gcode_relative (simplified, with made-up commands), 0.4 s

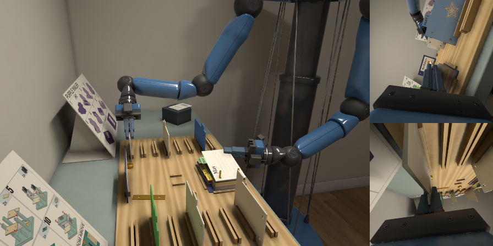R 508 -497 104, 53 47 -70, -66 75 0, 6. L 382 -156 67, 42 -91 4, -10 -9 -99, 2. Base. Camera 1171 103 489, -82 -45 -36, -49 87 1

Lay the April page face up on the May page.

T1 G91 G1 X0.0 Y0.0 Z0.0 A0.0 B0.0 C0.0 S0.1
T2 G91 G1 X0.1 Y-0.1 Z-3.5 A0.0 B0.0 C0.0 S16.3
